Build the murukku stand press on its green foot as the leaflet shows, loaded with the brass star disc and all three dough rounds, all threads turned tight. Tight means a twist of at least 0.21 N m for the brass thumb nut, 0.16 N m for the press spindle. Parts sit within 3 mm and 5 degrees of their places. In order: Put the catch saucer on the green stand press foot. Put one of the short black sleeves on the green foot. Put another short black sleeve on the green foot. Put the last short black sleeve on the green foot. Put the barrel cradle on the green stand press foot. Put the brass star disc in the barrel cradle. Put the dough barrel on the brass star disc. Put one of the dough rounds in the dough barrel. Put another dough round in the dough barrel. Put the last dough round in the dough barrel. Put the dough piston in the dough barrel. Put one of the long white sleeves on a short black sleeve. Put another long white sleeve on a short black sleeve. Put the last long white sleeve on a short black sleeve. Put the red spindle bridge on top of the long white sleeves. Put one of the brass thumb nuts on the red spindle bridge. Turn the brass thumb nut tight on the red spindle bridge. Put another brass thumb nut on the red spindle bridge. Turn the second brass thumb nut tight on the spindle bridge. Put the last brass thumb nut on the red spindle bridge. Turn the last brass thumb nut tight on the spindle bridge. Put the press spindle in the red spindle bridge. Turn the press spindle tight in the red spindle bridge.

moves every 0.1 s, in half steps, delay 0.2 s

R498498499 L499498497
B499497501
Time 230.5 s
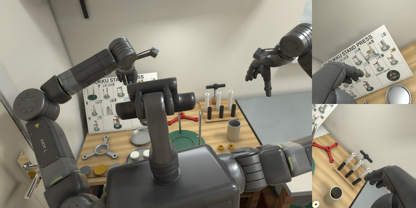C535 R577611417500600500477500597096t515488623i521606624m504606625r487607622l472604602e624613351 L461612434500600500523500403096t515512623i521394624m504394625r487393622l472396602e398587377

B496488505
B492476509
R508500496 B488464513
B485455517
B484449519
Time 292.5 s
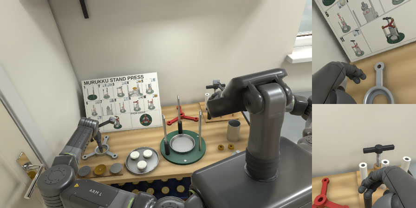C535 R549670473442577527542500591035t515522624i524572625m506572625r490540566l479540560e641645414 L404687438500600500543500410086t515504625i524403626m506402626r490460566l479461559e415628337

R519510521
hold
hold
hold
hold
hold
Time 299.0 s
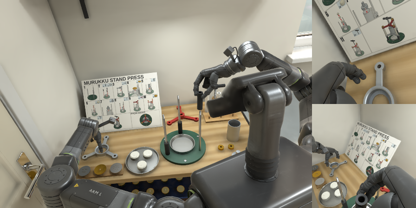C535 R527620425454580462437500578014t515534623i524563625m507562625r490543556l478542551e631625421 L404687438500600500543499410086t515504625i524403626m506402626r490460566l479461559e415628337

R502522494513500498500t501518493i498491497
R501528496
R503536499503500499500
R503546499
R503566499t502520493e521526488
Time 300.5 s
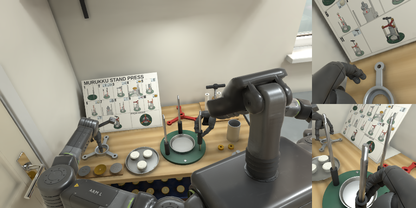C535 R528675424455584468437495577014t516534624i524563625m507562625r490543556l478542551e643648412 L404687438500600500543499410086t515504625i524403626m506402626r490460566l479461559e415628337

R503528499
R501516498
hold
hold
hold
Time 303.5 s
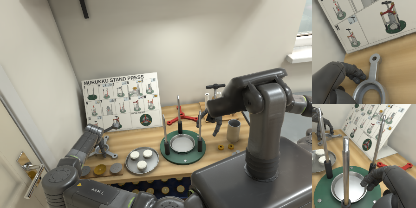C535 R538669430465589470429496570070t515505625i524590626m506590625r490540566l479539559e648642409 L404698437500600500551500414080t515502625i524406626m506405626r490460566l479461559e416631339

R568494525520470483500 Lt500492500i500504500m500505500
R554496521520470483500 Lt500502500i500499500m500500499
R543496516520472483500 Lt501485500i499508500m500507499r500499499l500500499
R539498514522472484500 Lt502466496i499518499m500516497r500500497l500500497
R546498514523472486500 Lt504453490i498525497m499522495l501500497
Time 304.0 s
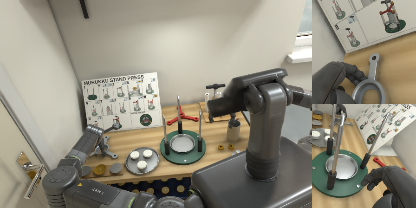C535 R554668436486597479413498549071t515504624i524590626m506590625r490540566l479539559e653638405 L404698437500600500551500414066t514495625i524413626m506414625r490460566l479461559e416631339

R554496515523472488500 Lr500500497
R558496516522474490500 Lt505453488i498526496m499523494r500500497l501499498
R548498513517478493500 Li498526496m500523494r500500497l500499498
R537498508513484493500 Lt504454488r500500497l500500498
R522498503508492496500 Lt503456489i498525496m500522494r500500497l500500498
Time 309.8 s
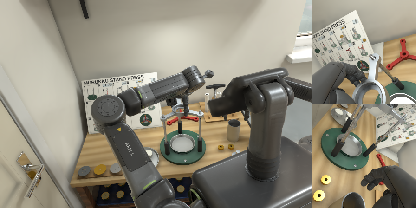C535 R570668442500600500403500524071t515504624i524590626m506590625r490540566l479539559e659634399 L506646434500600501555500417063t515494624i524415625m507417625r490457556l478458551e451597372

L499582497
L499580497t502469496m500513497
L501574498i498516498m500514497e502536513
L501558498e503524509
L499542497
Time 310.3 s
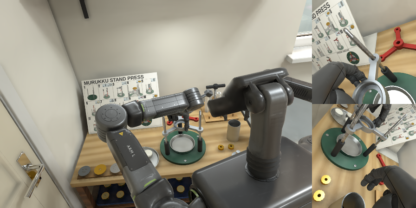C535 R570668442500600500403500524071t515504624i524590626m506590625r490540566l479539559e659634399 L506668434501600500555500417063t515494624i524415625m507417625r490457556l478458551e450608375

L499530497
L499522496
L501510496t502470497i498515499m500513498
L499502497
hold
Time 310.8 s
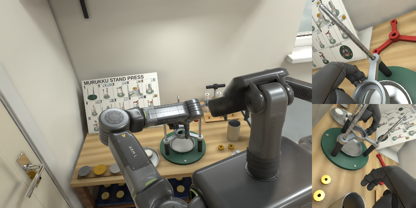C535 R570668442500600500403500524071t515504624i524590626m506590625r490540566l479539559e659634399 L506676434501600500555500417063t515494624i524415625m506417625r490457556l478458551e450612377

hold
Lt502468496i498517499m500514497
Lt502466495i498518498m500515497
L497498497t502465494
Lt502464494m500516496
Lt502465494i498518498
Lt502466495m500515497
Lt502468495i498517498m500514497
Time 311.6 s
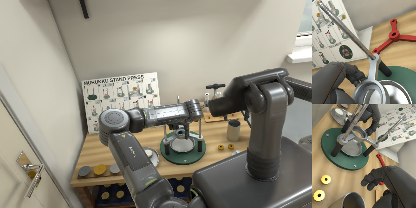C535 R570668442500600500403500524071t515504624i524590626m506590625r490540566l479539559e659634399 L506676434501600501555500417065t515496624i524414626m506416625r490457556l478458551e450612377

Lt502469496
L499500497t501484500i499508500m500507499
Lt500499500i500500501m500501500
Lt500501500i500499500m500499500
Lt500501500i500499500m500498500
Lt500501500i500498500m500498500
Lt500502500i500497500m500497500
Lt500506500i500493500m500491500r500502503l500501503
Lt500504500r500503504
Lt500501500r500500505l501502506
Li499499500r500500503l500501504
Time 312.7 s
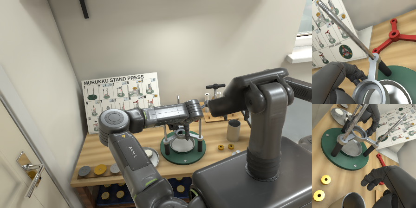C535 R570668442500600500403500524071t515504624i524590626m506590625r490540566l479539559e659634399 L506676434501600500555500417080t515502624i524406626m506407625r490459559l478459553e450612377

Ll500500503
Lr500500502l500500502
Lr500500502
Lr500500502
Lr500500502l501500501
L499494497t500497500i500501500m500503500r500501503l501501501
L499472497t500495500i500507500m500505500r500501502
L499444497500502500500i500509500m500505500
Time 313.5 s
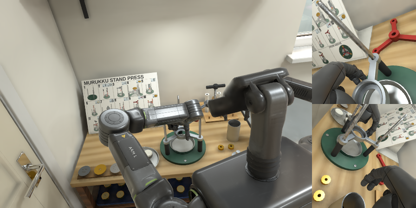C535 R570668442500600500403500524071t515504624i524590626m506590625r490540566l479539559e659634399 L506676434501600500555500417079t515500624i523406626m506407625r490459565l479461559e450612377

L497414497500506500500t500496500i500503500m500505500e491458482
L492398493500512500500t500495500i500502500e487448475
L481392486500518500500t501489500i500504500m500505500r500500499e478446464
L472398477500520500500t500499500i500500499m500501500r499500500
L451416468500520500500t500493500i500503500m500504500r500500499
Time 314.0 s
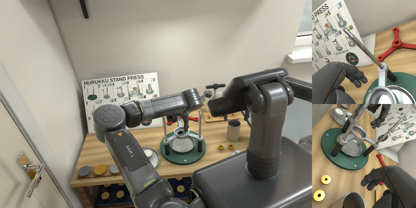C535 R571668442500600500403500524071t515504624i524590626m506590625r490540566l479539559e659635399 L504656433501600500548500413062t515491624i523414626m506414625r490460566l479461559e447601371

L433442460500520500500t500503500i500499500m500499500r500500501
L415472457500520500500
L405498456500518500500t500504500e419520416
L400520458500514500500
L399530462500512500500
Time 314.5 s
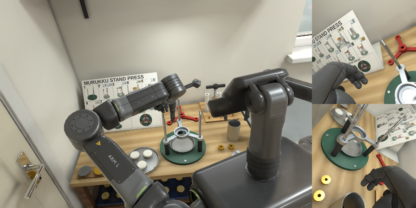C535 R570668442500600500403500524071t515504624i524590626m506590625r490540566l479539559e659635399 L489643425500600501534500406061t515491625i523414626m506415625r490460566l479461559e429600353

L399538467498512499500
L401544469498510499500
L402548472500508500500e459544416
L405550475500508500500e469536419
L402550478500508500500
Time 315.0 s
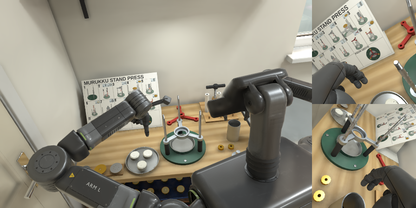C535 R570668442500600500403500524071t515504624i524590626m506590625r490540566l479539559e659634399 L463653416501600500524500403062t515492625i523414626m506414625r490460566l479461559e414612331

L403552480500508500500
L403554480502510501500
L405554481502510501500
L407554482500510500500
L407556482500510500500
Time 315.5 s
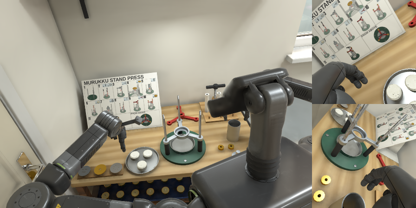C535 R570668442500600500403500524071t515504624i524590626m506590625r490540566l479539559e659634399 L438667411501600500515500401062t515492625i523414626m506414625r490460566l479461559e410622313

L410558480499510502500
L416556480501512503500
L430546482502510501500
L450532486500508500500
L475516492
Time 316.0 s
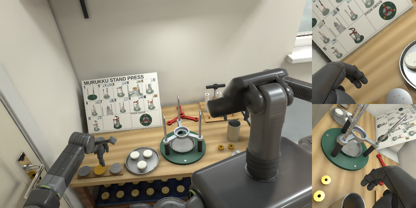C535 R570668442500600500403500524071t515504624i524590626m506590625r490540566l479539559e659634399 L413683406501600500505500400062t515492625i523414626m506414625r490460566l479461559e409628304

L492504498
L501498498
hold
hold
hold
hold
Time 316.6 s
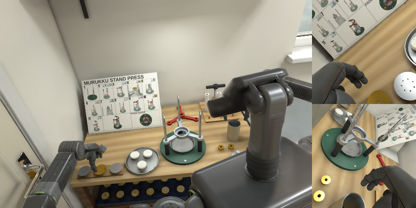C535 R570668442500600500403500524071t515504624i524590626m506590625r490540566l479539559e659634399 L410685406500600500503500400062t515492625i523414626m506414625r490460566l479461559e409628304

L504496499
hold
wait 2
L503514499e499496502
L503530499
L502536501502502501500
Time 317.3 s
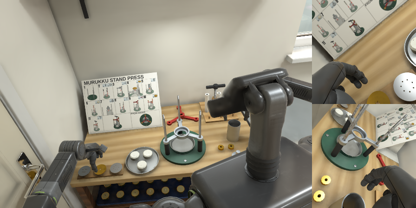C535 R570668442500600500403500524071t515504624i524590626m506590625r490540566l479539559e659634399 L410686406500600500503500400062t515492625i523414626m506414625r490460566l479461559e409628304

L500536500
L501532498
L501524498
hold
hold
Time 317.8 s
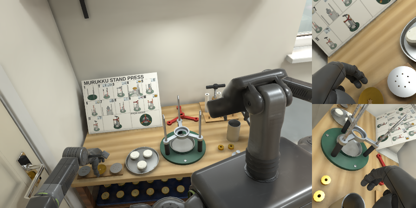C535 R570668442500600500403500524071t515504624i524590626m506590625r490540566l479539559e659635399 L410695406500600500502500400062t515492625i523414626m506414625r490460566l479461559e409630305

L503498499
Lt500495500i500504500m500505500
hold
Li500504500m500505500
Li500501500m500501500r500500499
Lt500498500i500501500m500501500r500500498l500499499
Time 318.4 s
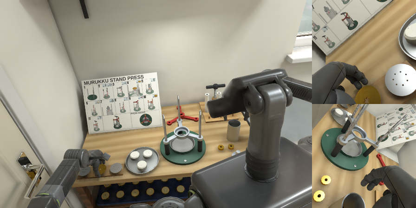C535 R570668442500600500403500524071t515504624i524590626m506590625r490540566l479539559e659635399 L411696406500600500502500400054t515488625i523418626m506419625r490460566l479461559e409630305

Lr500500497l500499498
Lt500497500i500501500m500502500
Li500501500r500499498
Ll500500499
Li500501500
hold
L501496498
L501486498
L500472500
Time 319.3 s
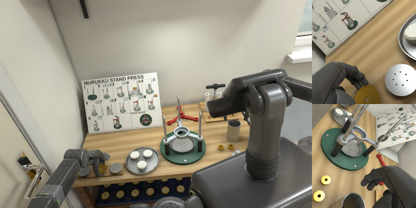C535 R570668442500600500403500524071t515504624i524590626m506590625r490540566l479539559e659635399 L411696406500600500502500400052t515487625i523419626m506419625r490459563l478460557e409630305

L501454504
L503440511
L516428530
L533422550
L553426565e504470562
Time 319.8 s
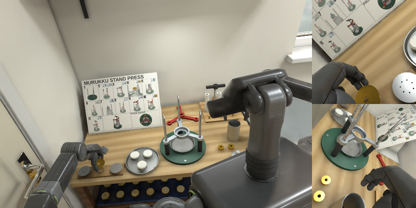C535 R570668442500600500403500524071t515504624i524590626m506590625r490540566l479539559e659635399 L411684409500600500502500400052t515487625i523419626m506419625r490459563l478460557e409628307

L566434569
L576444564
L584452560
L590454555
L593456552e524468572
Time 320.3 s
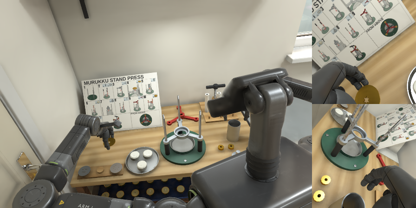C535 R570668442500600500403500524071t515504624i524590626m506590625r490540566l479539559e659634399 L429668426500600500502500400052t515487625i523419626m506419625r490459563l478460557e411621325

L599460546e528466572
L600462542e530470566
L602468534e534476567
L606470529e538476566
L609474521e541474563
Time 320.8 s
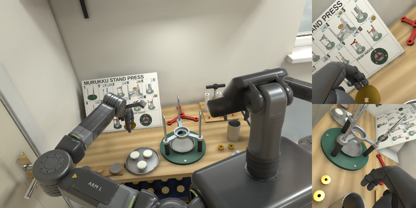C535 R570668442500600500403500524071t515504624i524590626m506590625r490540566l479539559e659634399 L454659438500600500502500400052t515487625i523419626m506419625r490459563l478460557e419614343

L610474516e544472560
L611482507e545476556
L611486499e548474553
L610496488
L607508479
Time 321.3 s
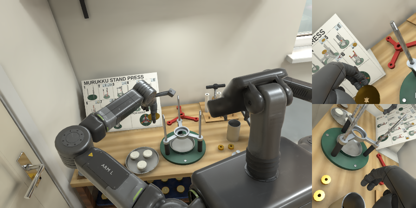C535 R570668442500600500403500524071t515504624i524590626m506590625r490540566l479539559e659634399 L483654442500600500502500400052t515487625i523419626m506419625r490459563l478460557e430607358

L599526472
L584544467
L555560471
L529568480e514526521
L510560488
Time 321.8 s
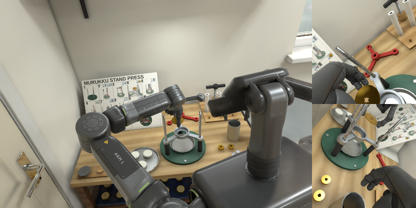C535 R571668442500600500403500524071t515504624i524590626m506590625r490540566l479539559e659634399 L507664435500600500502500400052t515487625i523419626m506419625r490459563l478460557e439608367

L502540494
L499518497
hold
hold
hold
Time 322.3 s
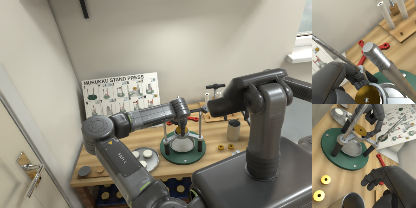C535 R570668442500600500403500524071t515504624i524590626m506590625r490540566l479539559e659635399 L507672434500600501502501400052t515487625i523419626m506420625r490459563l478460557e440612369

L498502499
hold
L499502497t500499500m500501500
L499502497t500501500i500499500m500499500
Li500498500m500498500
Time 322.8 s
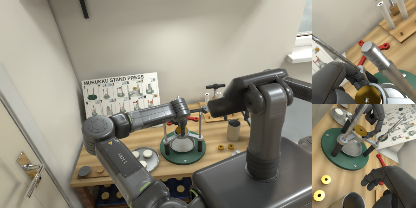C535 R570668442500600500403500524071t515504624i524590626m506590625r490540566l479539559e659635399 L507672435500600501502501400052t515487625i523419626m506420625r490459563l478460557e440612369

Lt500502500i500497500m500497501
Lt500503500i500497500m500496501
Lt500504500i500497500m500495501
Lm500494501
Lm500493501
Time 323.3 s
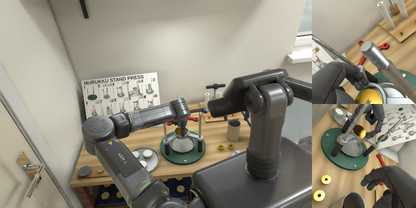C535 R570668442500600500403500524071t515504624i524590626m506590625r490540566l479539559e659635399 L507672435500600501502501400058t515491625i523416626m506419624r490459563l478460557e440612369

Lt501500500
Lt500499500m500494501
Lm500498501
Lm500502500
Lm500501500r500501503l501501503
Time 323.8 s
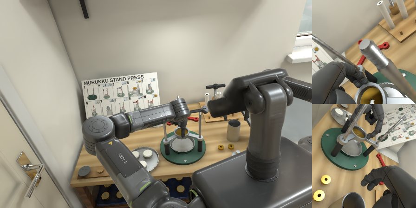C535 R570668442500600500403500524071t515504624i524590626m506590625r490540566l479539559e659635399 L507672435500600500502500400063t515492625i523415626m506412626r490459563l478460557e440612369

R499510497 L499484497t500494500i500503500m500503499r500501502l501500502
R501534498500498500500 L499460497500498500500t500493500r500500499l501500500
R501548498t500503500i500496500m500496500 L493432496500494500500t500492500i500504500m500503500l500500498
R501544498t500506500i500499500m500498500 L482410490500486500500t500502500i501500500r500500502l500500501e500448481
R499530496t500503500m500498500 L466402481500480500500i500499500r500500502e493442469
R499514496t500505500i500495500m500495500 L451408470500478500500r500500502
